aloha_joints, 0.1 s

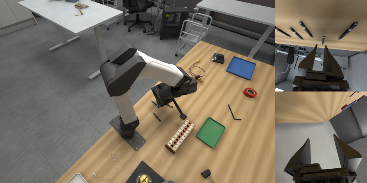R joints -15 -78 164 26 73 15, 272 -294 910, 93 5 -36, 8 93 35, 75. L joints 22 -8 132 61 125 102, 278 280 842, 15 56 -81, -98 21 -4, 24. Camera -106 55 1441, 45 46 -76, 72 -70 0
[0.385, -0.132, 2.297, 1.066, 2.188, 1.786, 0.32, -0.264, -1.362, 2.862, 0.452, 1.275, 0.265, 1.00]

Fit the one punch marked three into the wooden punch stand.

[0.361, -0.099, 2.348, 0.983, 2.184, 1.749, 0.32, -0.264, -1.362, 2.862, 0.452, 1.275, 0.265, 1.00]
